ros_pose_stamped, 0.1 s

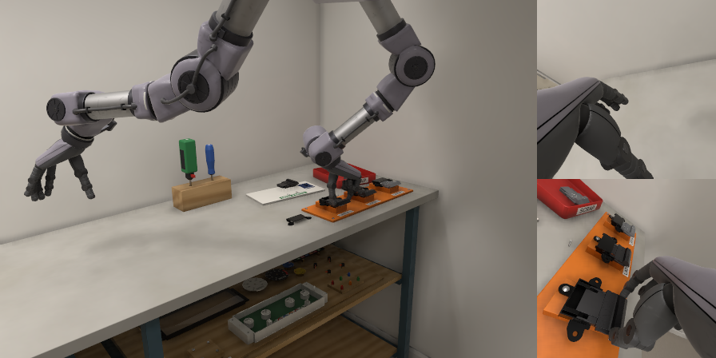R 3 -419 851, -1 0 -100, -78 -63 1, 30, tips 15 14 124, 23 73 126, 5 45 63, -12 43 55, -28 40 51. L 623 5 996, 0 0 -100, -100 0 0, 96, tips 15 12 123, 26 -105 124, 5 -106 125, -16 -106 122, -40 -102 103. Base. Camera -12 842 1298, 18 -94 -29, -98 -18 -3
right_pose: {position: {x: 0.0034, y: -0.4194, z: 0.8513}, orientation: {x: 0.901, y: -0.433, z: -0.005, w: 0.001}}
right_gripper: {position: 0.0299}
right_thumb: {thumb_x: 0.0149, thumb_y: 0.0141, thumb_z: 0.1242}
right_index: {index_x: 0.0228, index_y: 0.0733, index_z: 0.1256}
right_middle: {middle_x: 0.0050, middle_y: 0.0448, middle_z: 0.0629}
right_ring: {ring_x: -0.0118, ring_y: 0.0435, ring_z: 0.0553}
right_little: {little_x: -0.0276, little_y: 0.0396, little_z: 0.0509}
left_pose: {position: {x: 0.6229, y: 0.0052, z: 0.9958}, orientation: {x: 0.707, y: -0.707, z: 0.000, w: 0.000}}
left_gripper: {position: 0.0960}
left_thumb: {thumb_x: 0.0150, thumb_y: 0.0120, thumb_z: 0.1231}
left_index: {index_x: 0.0259, index_y: -0.1054, index_z: 0.1244}
left_middle: {middle_x: 0.0050, middle_y: -0.1062, middle_z: 0.1253}
left_ring: {ring_x: -0.0161, ring_y: -0.1063, ring_z: 0.1217}
left_little: {little_x: -0.0397, little_y: -0.1020, little_z: 0.1032}
base: {forward: 0.0000, left: 0.0000, turn_left: 0.000}

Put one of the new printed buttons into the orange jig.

right_pose: {position: {x: 0.0044, y: -0.4204, z: 0.8493}, orientation: {x: 0.901, y: -0.433, z: -0.022, w: -0.005}}
right_gripper: {position: 0.0146}
right_thumb: {thumb_x: 0.0163, thumb_y: 0.0293, thumb_z: 0.1223}
right_index: {index_x: 0.0219, index_y: 0.0584, index_z: 0.1223}
right_ring: {ring_x: -0.0116, ring_y: 0.0436, ring_z: 0.0553}
right_little: {little_x: -0.0274, little_y: 0.0396, little_z: 0.0508}
base: {forward: -0.0002, left: 0.0000, turn_left: 0.000}
